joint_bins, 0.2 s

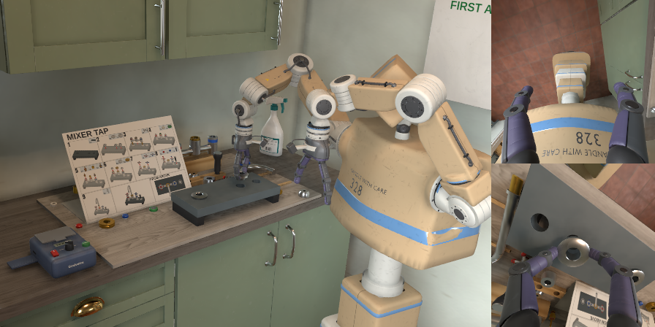R joints 8 124 -14 119 -67 26 76, 238 -523 126, 0 0 -100, 74 67 0, 45, tips 0 -31 146, 0 31 147. L joints 155 -15 -112 83 -49 65 -69, 282 -31 274, 0 0 -100, 0 -100 0, 126, tips 0 75 146, 0 -74 147. Torso joints 519. Base. Camera 1106 1109 864, -44 -82 -35, -89 46 6

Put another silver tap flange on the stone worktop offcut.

128 126 126 128 129 126 128 61 128 128 128 128 128 128 128 128 128 128 128 128 128 255 128 128 128 128 128 128 128 128 128 128
